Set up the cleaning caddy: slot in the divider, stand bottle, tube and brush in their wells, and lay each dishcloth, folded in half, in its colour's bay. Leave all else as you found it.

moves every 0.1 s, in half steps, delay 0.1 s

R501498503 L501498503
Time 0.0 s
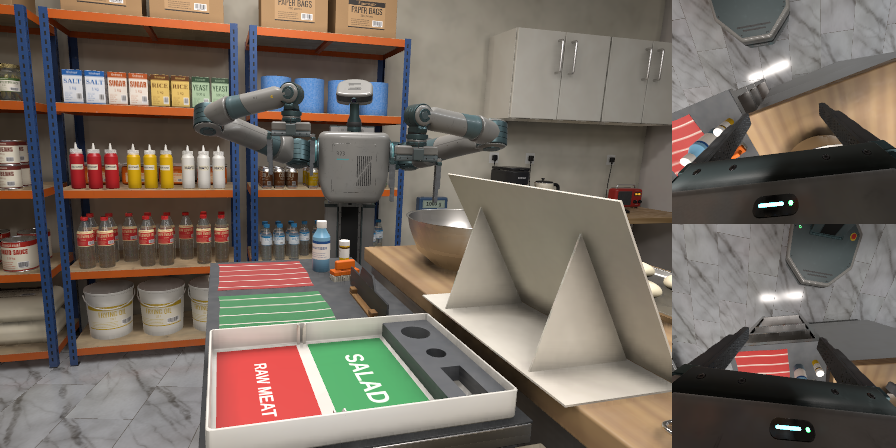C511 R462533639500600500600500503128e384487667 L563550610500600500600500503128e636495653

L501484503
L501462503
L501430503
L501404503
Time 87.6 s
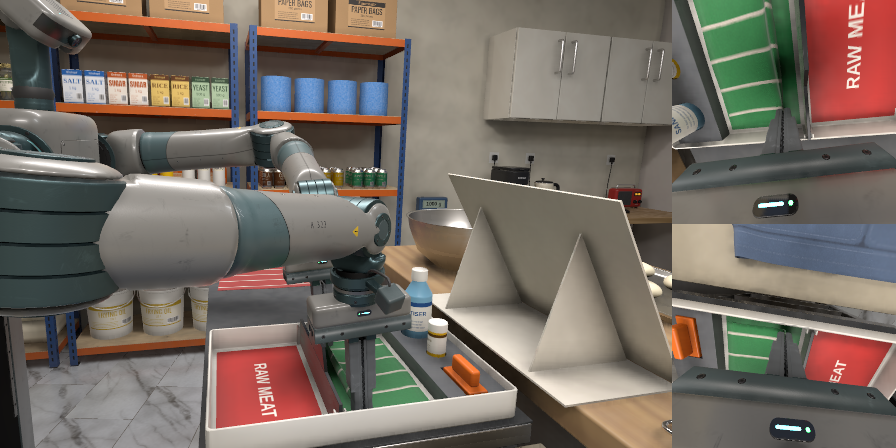C511 R510597393506600507403508475002e449518326 L497596446509600497404508474002e461506525

R499498502499500502500
L497498501
hold
R497498501
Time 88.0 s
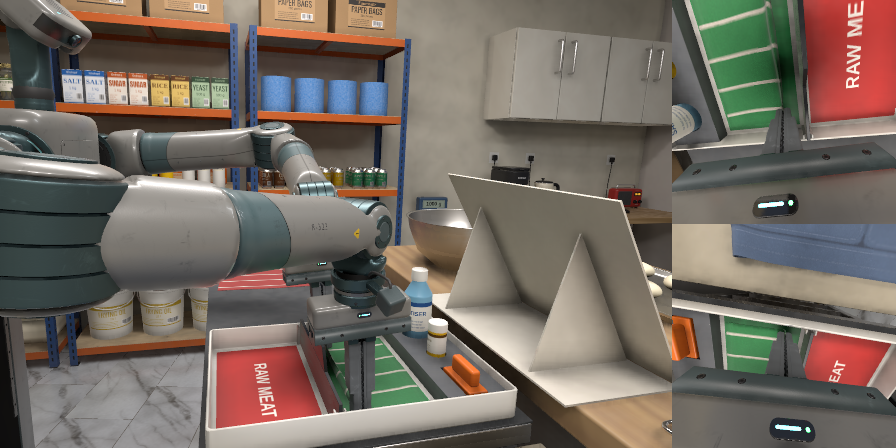C511 R510597393505600507403507475002e449518326 L496597446508600497404507474002e461507525

hold
hold
R497500501
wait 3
R498496499500500500512 L498496503500500500512
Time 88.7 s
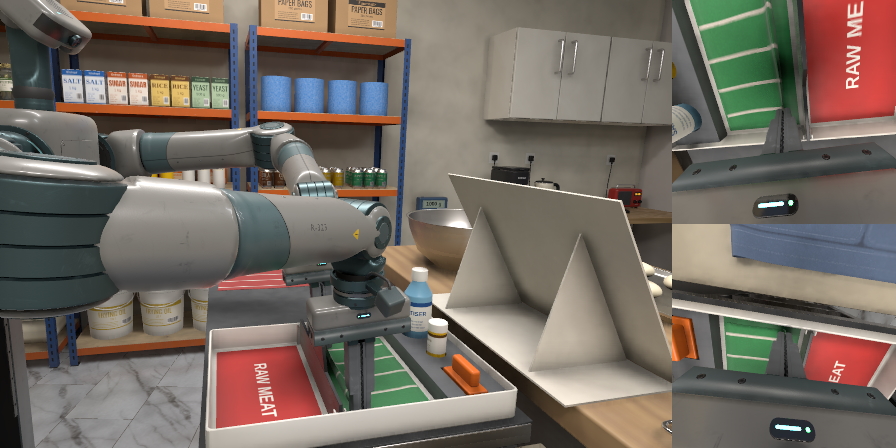C511 R510597393506600507403507475002e449519326 L496597446508600497404507474002e461507525

hold
R499494502 L499494502
R498486503 L497488501
R498462503 L497464501
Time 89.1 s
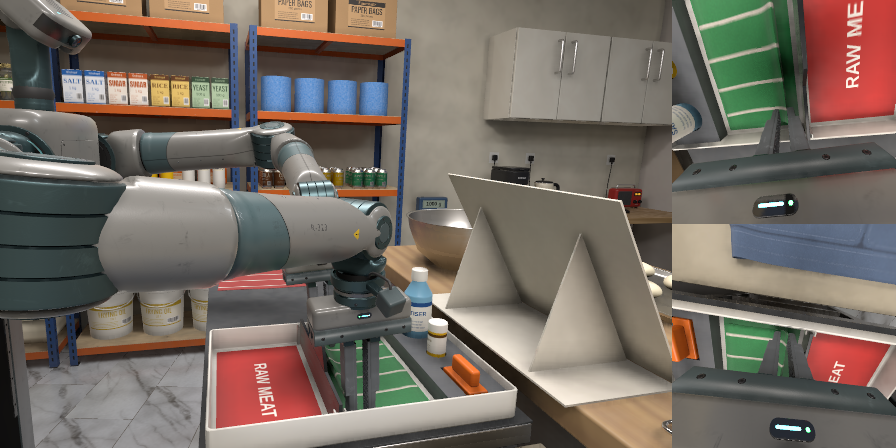C511 R510597393505600507403507475014e449519326 L496597446508600497404507474014e461507525

R496432502500500500505 L496432502500500500505
R494398508 L493398510
R489378524 L489380524
R476394558e524458525 L478396559
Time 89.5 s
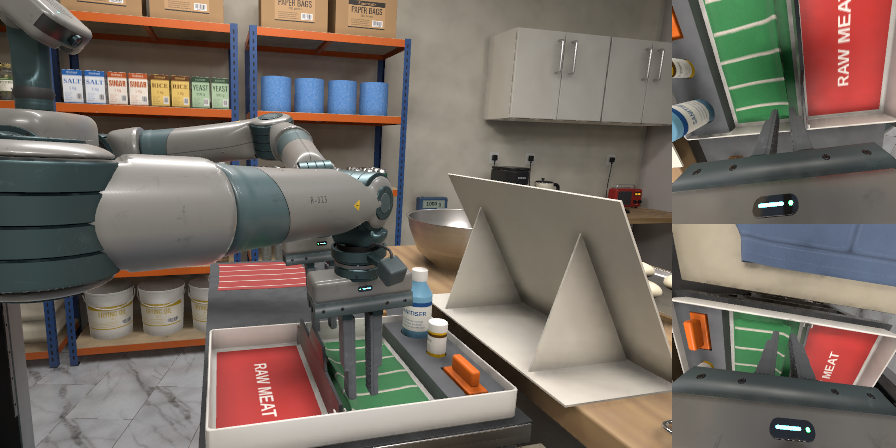C511 R510586393506600507403507475019e449516326 L496585446508600497404507474019e461501526

R463426593499500502503e542466545 L464426594499500502503
R454464621e556476561 L455464623
R450488634498500503500e562484570 L450488634
R446502637 L447502638501502503500
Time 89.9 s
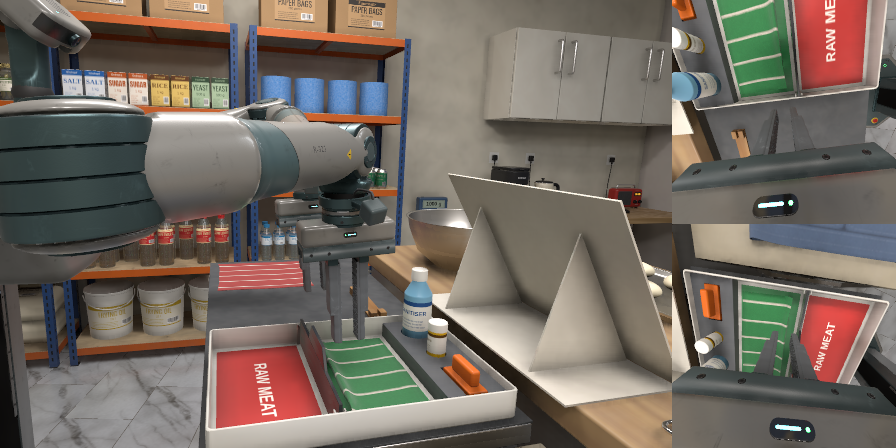C511 R505574408505600507403507476022e454509331 L491574462508600496404507474022e457492540

R444506636 L446508639e457496630
R443506637 L446508639501502503500e450498630
R445508638501500503504 L446508639501500503504
R445508638 L446508639499500504500
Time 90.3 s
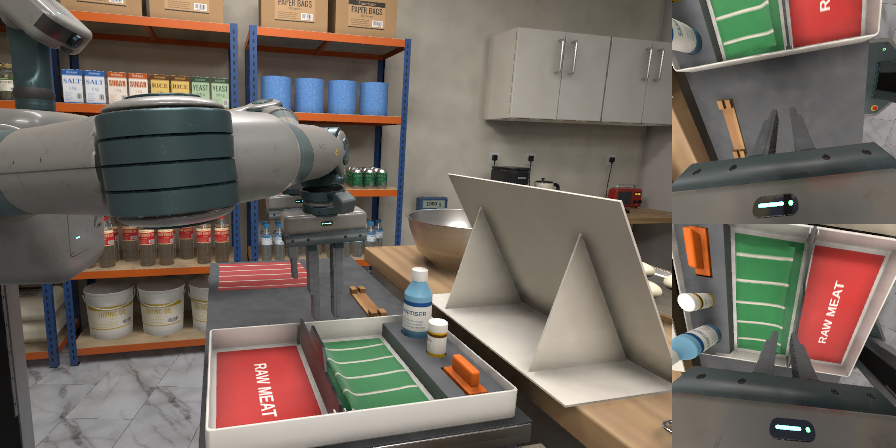C511 R496575431504600506403506476025e464507345 L482575485508600496403506475022e450490563

R446508639 L446508639
R445508638501500503500e554498622 L446508639e422512618
R445506638e549496628 L445508638501502503500e413514617
R446506637501502503500e543496631 L445508638501502503500e405512612
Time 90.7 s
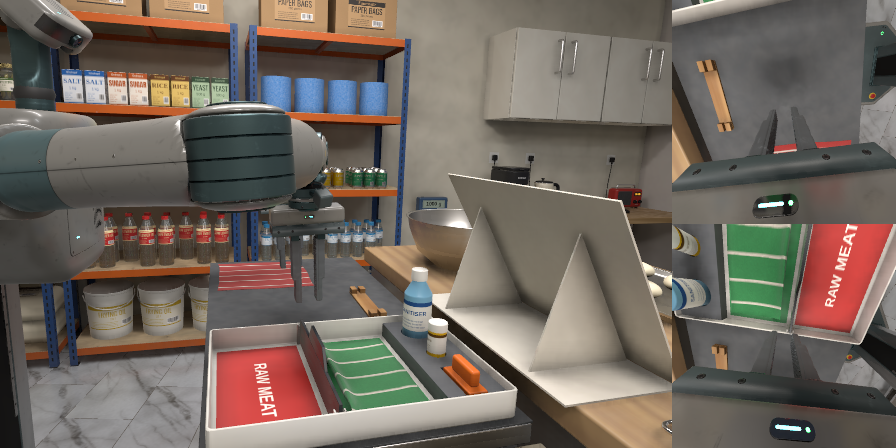C511 R487577454503600505403504476026e475507364 L474576508506600496403505475026e439492585

R446506637501502503503e537502637 L446508639501502503503
R446508637e529504637 L447508638501500503500
R446508637e522504641 L447506638501500503500
R446508637 L447508638
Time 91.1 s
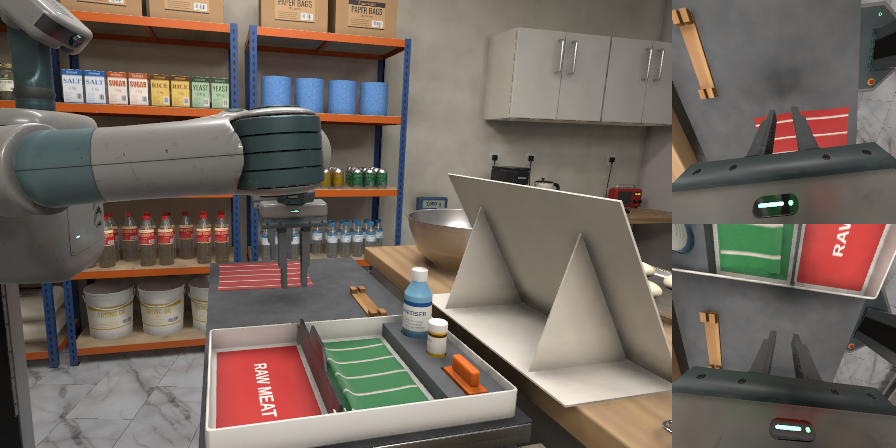C511 R479578477501600505403502477029e481506386 L465578531505600495403504476029e421494604

R447506635502500501500 L447508638501500503500
R447506635 L447508635
R447506635501500503503 L447506635501500503503
R445508634e480508643 L447506635502502504500e379532552
